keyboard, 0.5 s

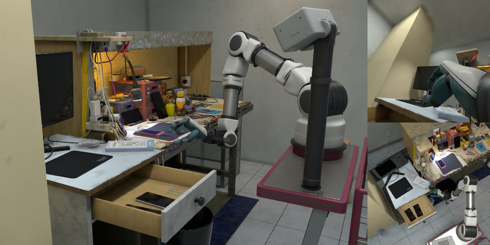R -35 383 1340, -80 32 -51, -43 -89 12, 18, tips 15 25 124, 16 71 125, 6 44 74, -10 40 66. Camera 505, 0 24 97, 100 0 0

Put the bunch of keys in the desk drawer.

> a58 r13 w102 k17 e9 l6 x1 thumb 0 -1 0 index -1 -1 1 middle 0 0 1
